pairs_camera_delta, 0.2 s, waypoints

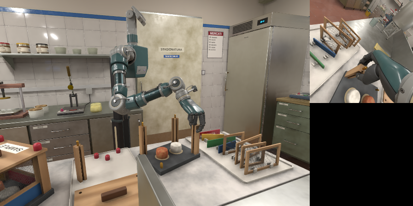R 189 116 742, 5 98 19, 56 13 -82, 20, tips 14 28 124, 23 63 126, 5 63 126, -10 43 56, -22 42 51. Base. Camera 406, -2 -98 -19

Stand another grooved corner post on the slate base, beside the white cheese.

position x=+0 y=+1 z=+0 rotation rx=+0.0 ry=+0.0 rz=+0.1 grip=+1 thumb thumb_x=+0 thumb_y=+0 thumb_z=+0 index index_x=+0 index_y=+1 index_z=+0 middle middle_x=+0 middle_y=+1 middle_z=+0 ring ring_x=+0 ring_y=+0 ring_z=+0 little little_x=+1 little_y=-1 little_z=+0 | base forward=+0 left=+0 turn_left=+0.0
